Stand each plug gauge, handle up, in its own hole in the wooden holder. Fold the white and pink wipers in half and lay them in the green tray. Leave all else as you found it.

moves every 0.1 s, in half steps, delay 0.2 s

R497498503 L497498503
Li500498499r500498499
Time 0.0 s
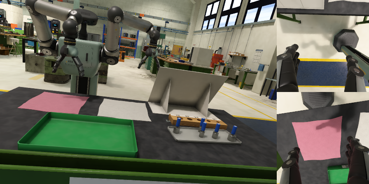C515 R411550486500600500600500505126t500425645i523574647m500574647r477574647e344468524 L527537570500600500400500496126t500576645i523426647m500426647r477426647e458461537

Li500490495r500490495
Li500486493r500486493
Li500480489r500480489
Li500485491r500485491
Li500487491r500487491
Li500491492r500491492
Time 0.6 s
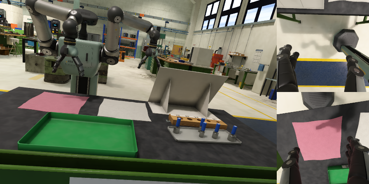C515 R411550486500600500600500505126t500425645i523574647m500574647r477574647e344468524 L527537570500600500400500496126t500576645i523409638m500426647r477409638e458461537

hold
hold
Ri500503499r500503499
Ri500511495r500511495 Li500499500r500499500
Ri500517491r500517491 Li500500501r500500501
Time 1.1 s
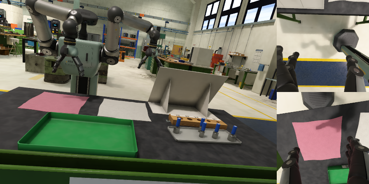C515 R411550486500600500600500505126t500425645i523574647m500574647r477574647e344468524 L527537570500600500400500496126t500576645i523398629m500426647r477398629e458461537

Ri500521487r500521487 Li500500501r500500501
Ri500517489r500517489
Ri500512492r500512492
Ri500507494r500507494 Li500499499r500499499
Ri500504496r500504496
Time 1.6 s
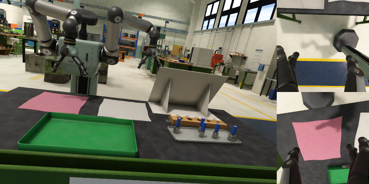C515 R411550486500600500600500505126t500424645i523597634m500574647r477597634e344468524 L527537570500600500400500496126t500576645i523398630m500426647r477398630e458461537

Li500499499r500499499
R496498501500498500500t500504500m500496500 L498492510506498497500t500496500m500504500e489502497
R493500501500494500500t500507500m500493500 L500484520514492495500t500493500m500508500e476508487
R489500500499492499500t500510500m500490500 L497462537533484488500t500490500m500510500e460532461
R489498500499492499500t500511500m500490500 L494436554554474481500t500489500m500510500e447566431
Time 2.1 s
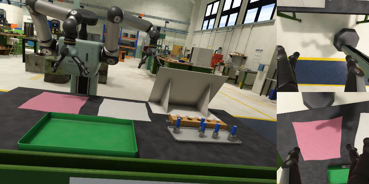C515 R411550486500600500600500507126t500426645i523602629m500571647r477602629e344467524 L527537571501600503400501494126t500573645i523399631m500428647r477399631e457461536

R489498500501490499500t500510500m500490500 L484416555564466474500t500491500m500510500e440590421
R490500498501490499500t500508500m500489500 L475404546564460471500t500492500m500511500
R489498500500490500500t500506499m500489499 L467396532561458468500t500494500m500511500
R487498501500488500500t500506499m500489499 L457394519557456464500t500494499m500511500
R486498503499486499500t500506500m500490500 L445396506551456461500t500494499m500511500e487624443
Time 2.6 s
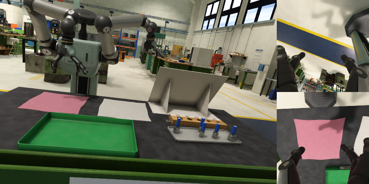C515 R408550485501600501599499515097t500440646i523602629m500555647r477602629e342467524 L523516584512584553408530473098t500560646i523399631m500445647r477399631e444478521

R483498500500484497500t500507500m500489500 L435398493547456457500t500493499m500511500e504626452
R482498498501484499500t500508500m500489500 L427404482542456454500t500492500m500512500
R482498498500484500500t500509500m500488500 L421412473537456450500t500491500m500512500
R483498500500482500500t500509499m500488500 L416420468533454445500t500491500m500512500
R483498500501482499500t500509500m500488500 L410428465531454442500t500491500m500512500
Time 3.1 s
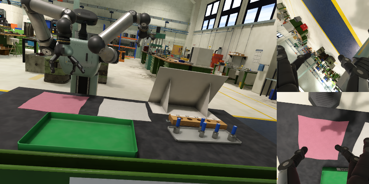C515 R405550485502600501596498529073t500449645i523602629m500539646r477602629e338466525 L507489583509549587443574464073t500551645i523399631m500461647r477399631e441509507

R483498500500484497500t500509500m500489500 L409438461526458441500t500491500m500511500
R482498498499484499500t500509500m500495500 L407446456522458437500t500491500m500506500
R482498498500482500500t500510500m500495500 L404454453521458432500t500490500m500504500
R483498500501482499500t500511500 L407464453522462431500t500489500
R483498500501482499500t500512500m500498500 L412472452521462430500t500488500
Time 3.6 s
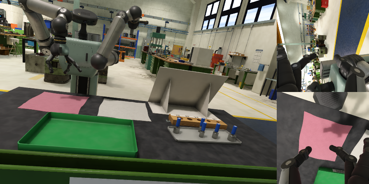C515 R400549484503600501589497545047t500461645i523602629m500525646r477602629e334465525 L483471572492525596507597475046t500539645i523399631m500475647r477399631e447531504

R482498498500482500500t500501500i500500501m500498500r500500501 L413478448521462427500t500498499m500504499
R482498498500482500500t500505499i500499501m500491498r500499501 L416486448524464427500t500494498i500500499m500511496r500500499e606532520
R483498500501482499500t500502500i500500501m500500501r500500501 L422492448524464427500t500498500i500498498m500500499r500498498e613520527
R483498500501482499500t500505500m500502501 L429498444526464427500t500496500m500497501
R480500500500482500500t500502500m500503501 L434504441529462427500t500496501
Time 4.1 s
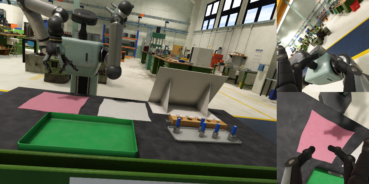C515 R396549483503600503580496559032t500470645i523602629m500519646r477602629e331464526 L459465557474517595570571507029t500529644i523400632m500482645r477400632e469543507

R480500500500482500500t500504500m500502500 L443508438532460430500t500497499i500497497m500504499r500497497
R482498498501482499500 L454510436535460433500t500493498i500501501m500513496r500501501
R482498498501482499500 L463512433541458436500t500499500i500497497m500501500r500497497
R482498498501482499500e497494508 L471514427543456438500m500494502
R483498500501482499500 L483516425545454443500
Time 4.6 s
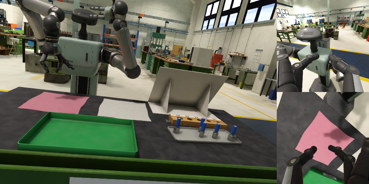C515 R391549482503600504569495572030t500475645i523603629m500523647r477603629e328464528 L443467539452513587588506547021t500523644i523401633m500485644r477401633e497539517

R482498498499482499500 L493516424547452446500m500495501
R482498498500482500500 L501518421550452451500i500497498r500497498
R479498498501482499500 L508520417554452456500
R482498498501482499500 L514524417557452461500i500497497r500497497
R482498498500482500500 L514528417559452463500
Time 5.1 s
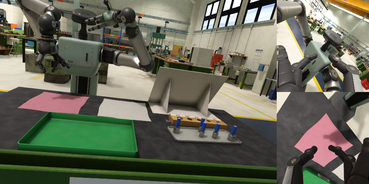C515 R387549481503600506555494583030t500475645i523603629m500523647r477603629e327462530 L440472517425507566550441564030t500525645i523400631m500477647r477400631e519528535

R482498498500484500500 L515532415558454465500
R480498500501482499500 L514538414561456468500
R479500498501482499500 L508546417563458470500
R480500497500482500500 L503556419564460468500
R482498498500482500500e499504496 L497564422563460467500
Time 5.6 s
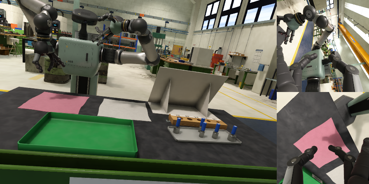C515 R382549480503600507540492591030t500475645i523603629m500523647r477603629e325461531 L444482493406505534505404529030t500525645i523397629m500477647r477397629e528518549

R483498500501482499500e496508493 L490572429561462466500
R482500498501482499500e496506493 L484578438561464463500
R482500498500484500500e499506493 L482584445559466460500
R482498498500484500500e499506493 L485590453557466456500
R483498500503484500500e500506494 L486594463554466453500
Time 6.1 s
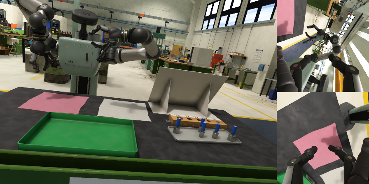C515 R378549479502600508524491597030t500475645i523603629m500523647r477603629e323462531 L443502472403523508476409466030t500525645i523397629m500477647r477397629e527508551

R483498500503484500500e502504493 L493592473550464448500
R483498500500484500500e500504494 L503590483549464444500e447440468
R483498500500486500500e499506496 L516584493545462440500
R486500500500486500500e500506494 L525578500541462436500
R489498500500488500500e502504493 L541560508533460434500
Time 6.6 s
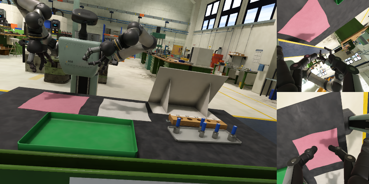C515 R373549478501600510509490599030t500475645i523603629m500523647r477603629e322463530 L443529463422563500464455418030t500525645i523397629m500477647r477397629e517493545

R490498501500492500500 L553546518529458430500
R491498503500494500500 L563528525525456428500
R490498501500492500500 L569506528519458428500e400428492
R492498500500492500500 L560492528514464439500e408442494
R492500500500492500500 L539486520508476459500e429460496
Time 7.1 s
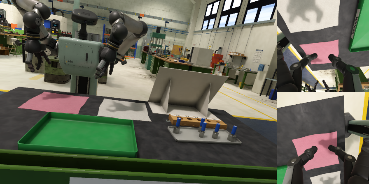C515 R371549477500599510500490599030t500475645i523603629m500523647r477603629e321463530 L459543466474596502488499401030t500525645i523397629m500477647r477397629e499475540

L520492512505488479500e455480497
R499498501500498500500 L507496504502496490500
R500498503
L497500503
hold
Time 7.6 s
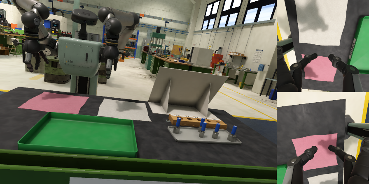C515 R370549477500599510495490599030t500475645i523603629m500523647r477603629e321463530 L468541469500600505505505400030t500525645i523397629m500477647r477397629e484465541

hold
hold
R499498504 L497498506
hold
hold
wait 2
